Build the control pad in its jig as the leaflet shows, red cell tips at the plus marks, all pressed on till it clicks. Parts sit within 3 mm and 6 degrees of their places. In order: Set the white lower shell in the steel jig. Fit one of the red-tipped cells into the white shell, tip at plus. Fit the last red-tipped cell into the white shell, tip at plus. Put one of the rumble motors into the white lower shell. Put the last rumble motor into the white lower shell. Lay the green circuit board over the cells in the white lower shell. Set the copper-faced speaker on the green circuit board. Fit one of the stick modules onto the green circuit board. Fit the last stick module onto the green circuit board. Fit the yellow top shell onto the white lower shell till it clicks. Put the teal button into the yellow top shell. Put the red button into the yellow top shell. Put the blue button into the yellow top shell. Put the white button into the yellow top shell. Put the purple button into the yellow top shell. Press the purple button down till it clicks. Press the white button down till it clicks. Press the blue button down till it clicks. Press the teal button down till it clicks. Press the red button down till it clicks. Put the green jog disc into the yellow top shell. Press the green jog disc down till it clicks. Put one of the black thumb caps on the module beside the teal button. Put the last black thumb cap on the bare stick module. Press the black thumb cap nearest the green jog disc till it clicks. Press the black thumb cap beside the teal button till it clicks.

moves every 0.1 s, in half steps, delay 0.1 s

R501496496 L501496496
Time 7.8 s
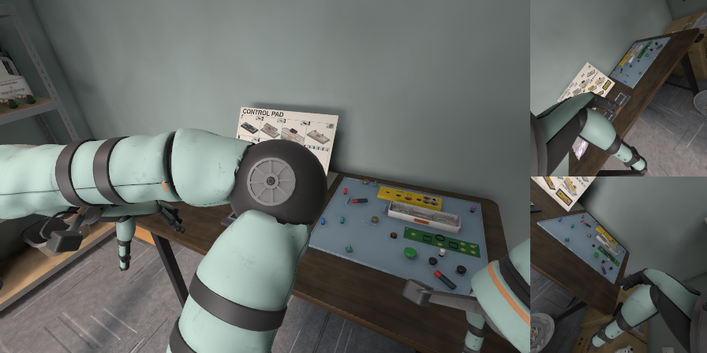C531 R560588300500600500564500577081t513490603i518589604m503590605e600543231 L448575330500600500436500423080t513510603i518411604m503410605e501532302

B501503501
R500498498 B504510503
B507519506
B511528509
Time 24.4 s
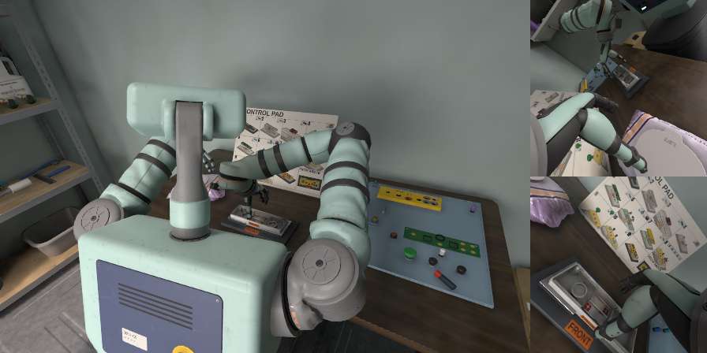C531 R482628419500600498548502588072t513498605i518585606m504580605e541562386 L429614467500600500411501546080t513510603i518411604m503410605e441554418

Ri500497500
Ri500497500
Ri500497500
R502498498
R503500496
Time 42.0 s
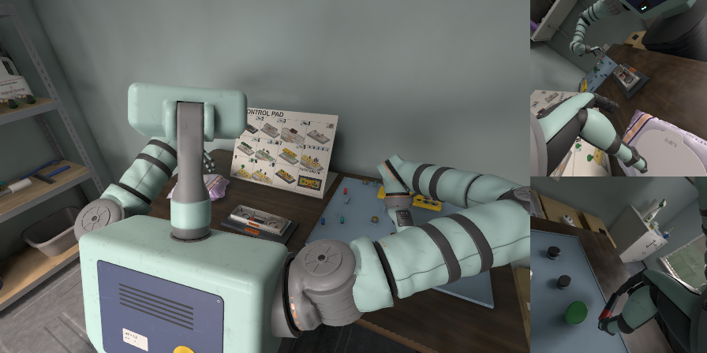C531 R572632370501600500486500401030t513509604i512565605m505537554e591569327 L429614467500600500411500546080t513510603i518411604m503410605e441555418

R388494560500570502500
R388494562500570502500
R388494562502570502500
R390492562502570502500
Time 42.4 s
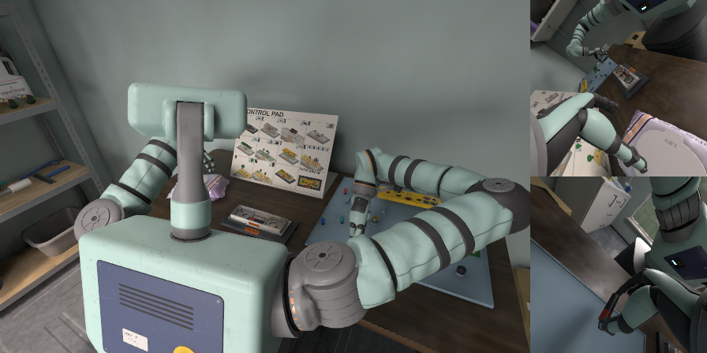C531 R548631384501600499439500421030t513509604i512565605m505538553e590575340 L429614467500600500411500546080t513510603i518411604m503410605e441554418

R390492562502570502500
R388494562502570502500e480518552
R388494562504570503500e476516553
R388494562504572503500e472516554
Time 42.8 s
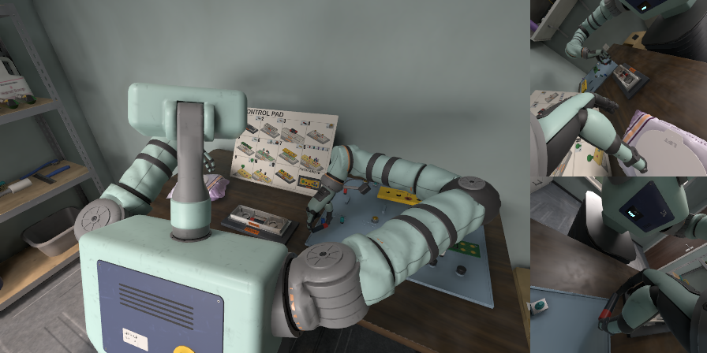C531 R524630398501600499408501461030t513509604i512565605m505538552e586579351 L429614467500600500411500546080t513510603i518411604m503410605e441554418

R390494560501570504500
R390492562502570502500
R390494560504568503500
R399500554504562503500
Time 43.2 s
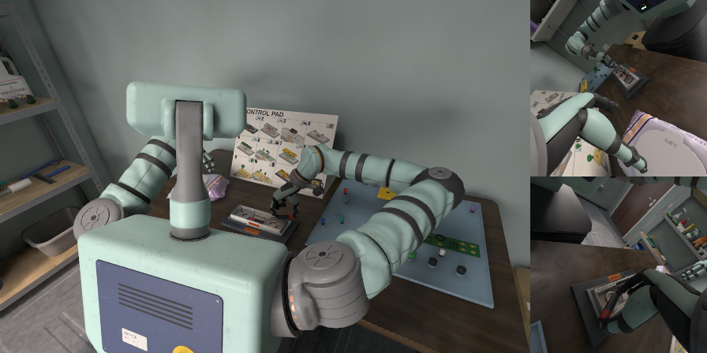C531 R501629412501600499401501513030t513509604i512565605m505538552e578580364 L429614467500600500411500546080t513510603i518411604m503410605e441554418

R417510544504552503500
R449520527504532503500
R480526509502514502500e487532516
R496518501e499532506
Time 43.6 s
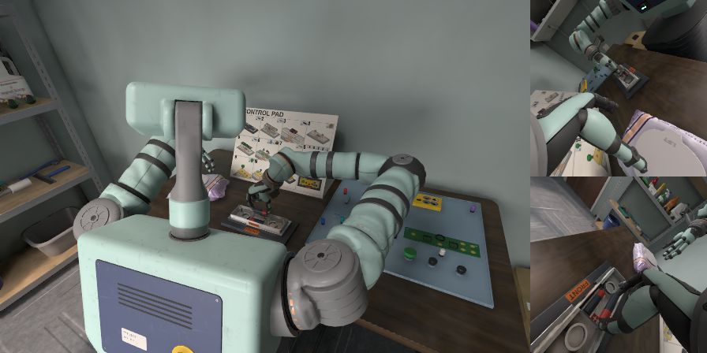C531 R483632421500600499412501548030t513509604i512565605m505538552e567579375 L429614467500600500411501546080t513510603i518411604m503410605e441554418

hold
R498496498502500500500t500514498
hold
hold
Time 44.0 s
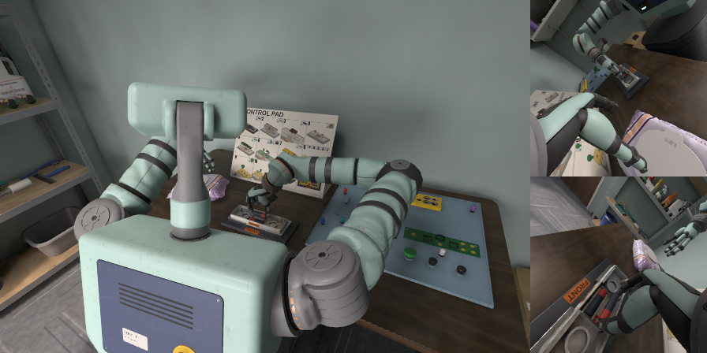C531 R483634422500600500413500549030t513508604i512565605m505538552e567583376 L429614467500600500411501546080t513510603i518411604m503410605e441554418

R500500498
R500504498500500498500
R498504498
R498504498
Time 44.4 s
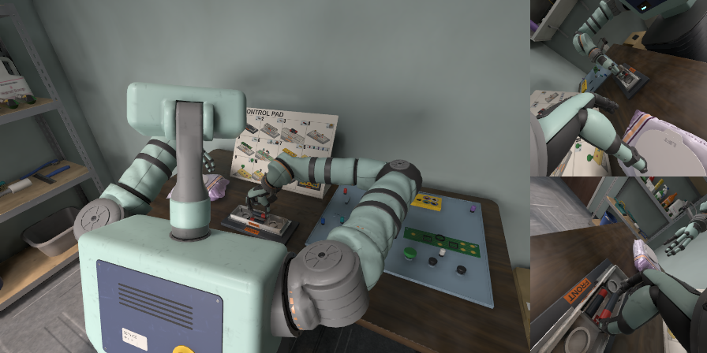C531 R483635422500600500413500549030t513508604i512565605m505538552e567583376 L429614467500600500411501546080t513510603i518411604m503410605e441554418

R501506496
R501506496
hold
hold
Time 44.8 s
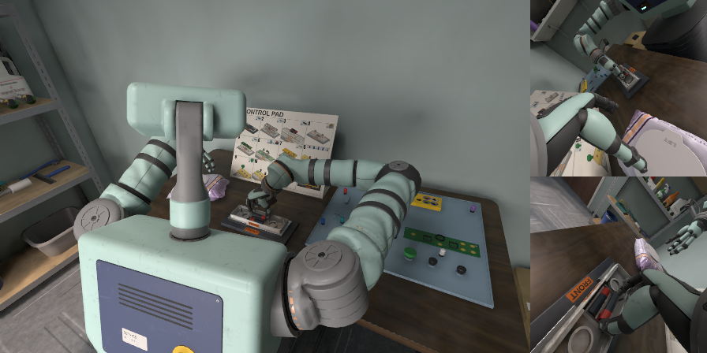C531 R483637422501600500413501549030t513508604i512564605m505538552e567584376 L429614467500600500411501546080t513510603i518411604m503410605e441554418

R498498498
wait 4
R501498496
hold
R500498498
hold
hold
Rt500508500i501493500
R500500498t500501500i500499500
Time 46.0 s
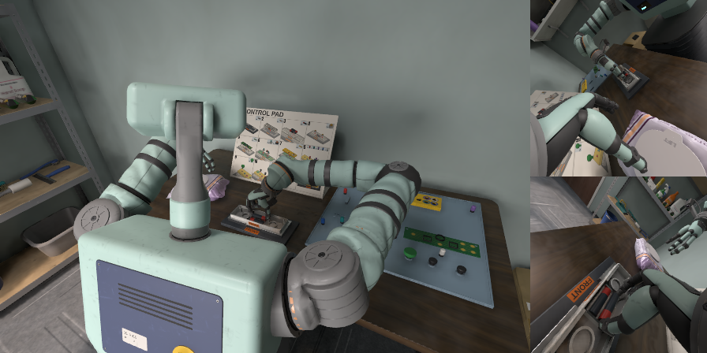C531 R483637421501600500413500549030t513508604i512565605m505538552e567584376 L429614467500600500411501546080t513510603i518411604m503410605e441554418

Rt500499500i500501500
R500498498t500499500i500502500
R500492498t500498500i500503500
R498482498t500498500i500503500
R498478498t500496500i500507500m500499504
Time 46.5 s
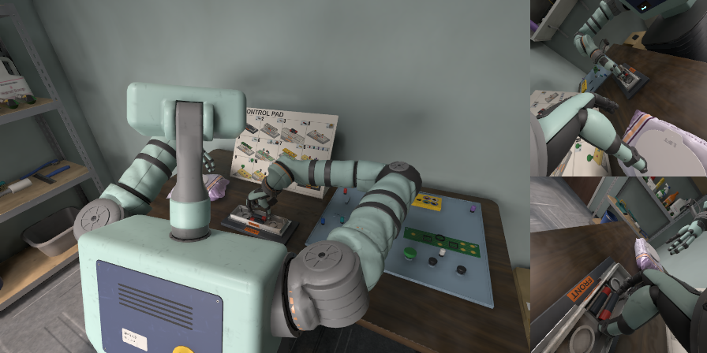C531 R483637421500600500413500549034t512506604i513567605m505538552e567584376 L429614467500600500411501546080t513510603i518411604m503410605e441554418

R500478498t500499500m500498506
R500486498m500498506
Rm500500505
Rm500501504
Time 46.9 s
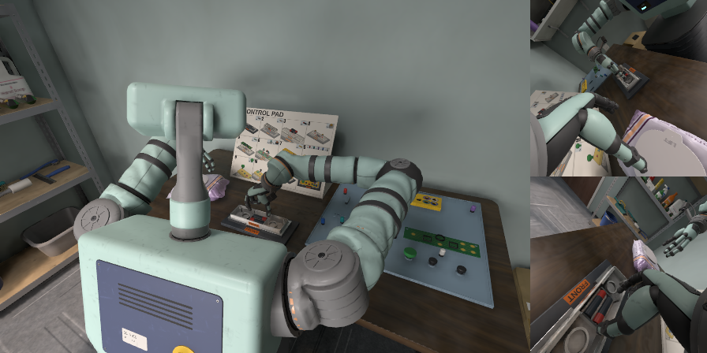C531 R483633421501600500413501549038t512504604i512573605m505536558e567582376 L429614467500600500411501546080t513510603i518411604m503410605e441554418

hold
R500494498500498500500t500504500i500496500m500500502
R500480498t500506500i500494500
R507466497500494500500i500494500
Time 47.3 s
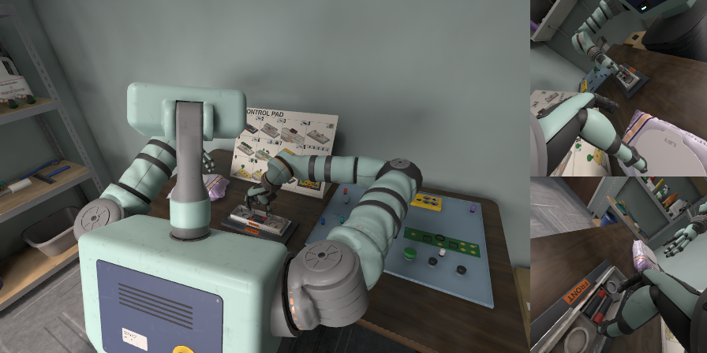C531 R483633422501600500413501549038t512505604i512573605m505537562e567582376 L429614467500600500411501546080t513510603i518411604m503410605e441554418

R537466493500474498500t500504500i500495500
R572474491500450498500t500504500
R595488488498434500500t500502500i500497500
R603498487498426502500t501507500i501493500m500500498
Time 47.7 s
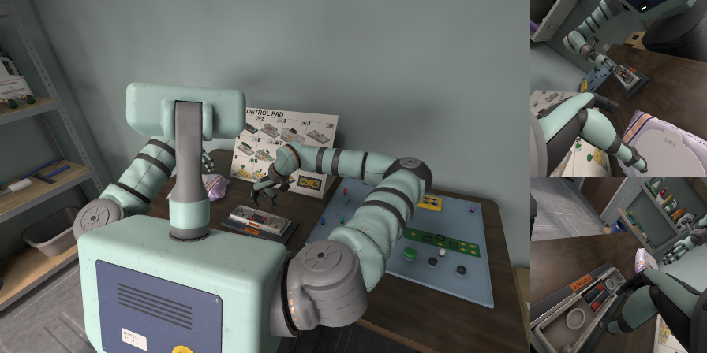C531 R491627421502600500405501531028t512510604i513566605m505536562e571580372 L429614467501600500411501546080t513510603i518411604m503410605e441554418

R605504487500422502500t500501500i500499500m500501500
R605504487500422500500i500502500m500500501
R607504488498424498500t500499500m500500501
R607504488498424498500
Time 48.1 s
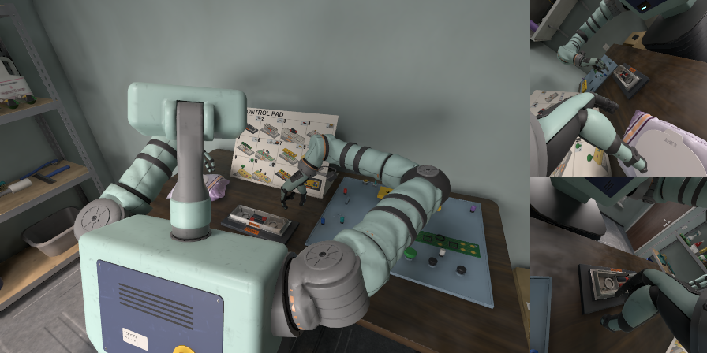C531 R514628419500600501403500475024t513513604i513564605m505537562e576582367 L429614467500600500411501546080t513510603i518411604m503410605e441554418

R605504487498422498500
R605504487498422498500
R605504487498424498500
R605504487498424498500
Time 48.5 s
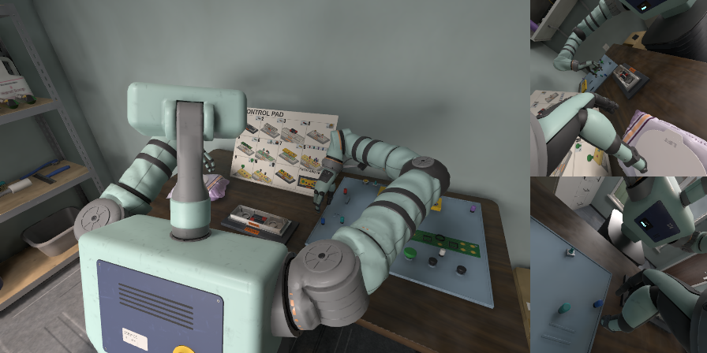C531 R537629417499600501433500426025t513513604i513566605m505537562e575576368 L429614467500600500411500546080t513510603i518411604m503410605e441554418

R607504488500422498500
R605504487501424496500
R601508487501428496500
R589512489499436496500
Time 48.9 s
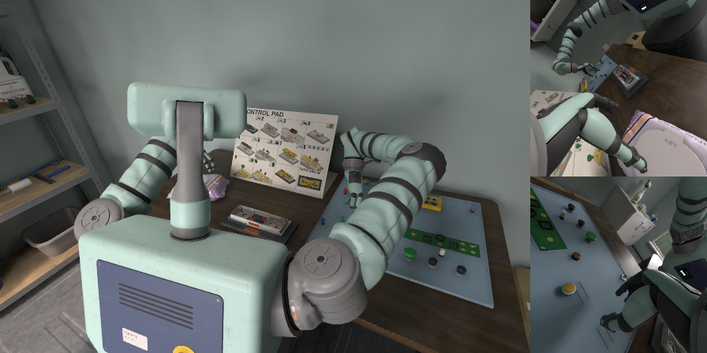C531 R560631415498600501484500401025t513513604i513566605m505537562e572568368 L429614467500600500411501546080t513510603i518411604m503410605e441554418

R558520492499456496500
R529524494501478496500
R511516496
hold
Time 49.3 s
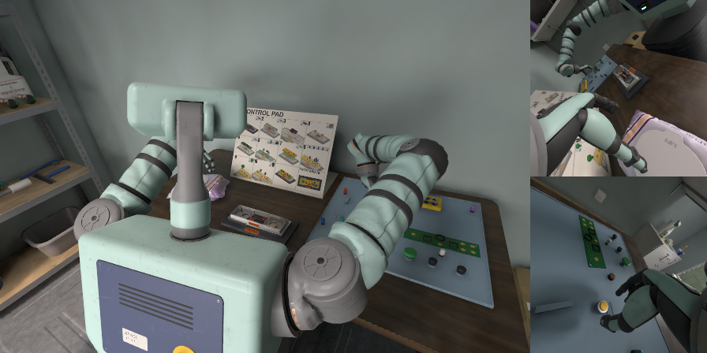C531 R574636413499600500517500401025t513513604i513566605m505537562e572567368 L429614467500600500411501546080t513510603i518411604m503410605e441554418

hold
hold
hold
R498504498t500503500i500497500
R498512498t500505500i500495500
